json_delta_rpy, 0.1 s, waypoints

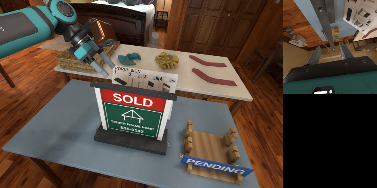R 566 -255 438, 0 -65 -76, 100 0 0, 60. Camera 121 -453 728, 75 11 -65, 18 -98 5

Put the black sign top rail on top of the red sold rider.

{"arm": {"position": {"x": 0.2, "y": 0.1, "z": 22.7}, "rotation": {"roll": -0.3, "pitch": -0.2, "yaw": 0.5}}}
